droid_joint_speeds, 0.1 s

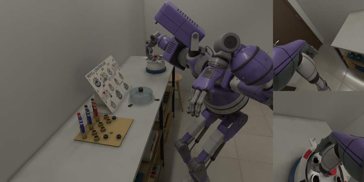R joints -25 48 95 84 43 -83 25, 67 -785 153, -2 -2 -100, 9 -100 2, 33, tips 15 23 124, 24 71 126, 7 71 126, -10 40 65. L joints 138 97 -56 129 90 -108 49, 330 400 341, 0 0 -100, -92 -39 0, 96, tips 15 12 123, 21 -106 124, 4 -106 125, -13 -107 122. Torso joints 368. Base. Camera 718 936 731, -25 -86 -45, -95 31 -7

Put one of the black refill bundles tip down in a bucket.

[0.09, -0.03, -0.06, 0.74, 0.13, -0.39, 0.27, 0.65, 0.000, 0.000, 0.000, 0.000, 0.000, 0.000, 0.000, 0.000, 0.000, 0.000, 0.000, 0.000, 0.00, 0.00, 0.00, 0.00, 0.00, 0.00, 0.00, 0.00, 0.000, 0.000, 0.000, 0.000, 0.000, 0.000, 0.000, 0.000, 0.000, 0.000, 0.000, 0.000, 0.000, 0.000, 0.000, 0.00]
